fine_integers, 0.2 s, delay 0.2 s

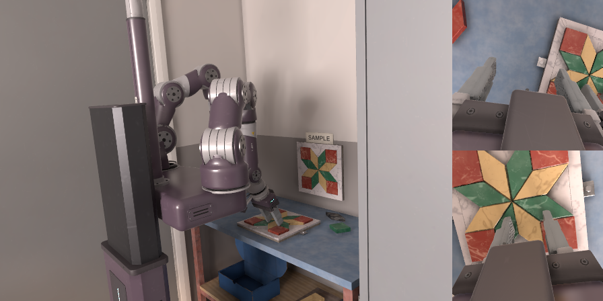R 397 -18 41, 46 0 -89, 0 -100 0, 47. L 411 168 120, 45 4 -89, 9 -100 0, 94. Base. Camera -479 -927 527, 59 79 -16, 79 -61 -8
39657,-1814,4115,30485,83,7459,4708,41104,16797,11998,-30312,-1354,-7322,9400,0,0,0

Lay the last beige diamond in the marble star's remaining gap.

39649,-1838,4742,30484,76,7466,5184,41113,16796,11995,-30317,-1355,-7316,9400,-5,-5,0
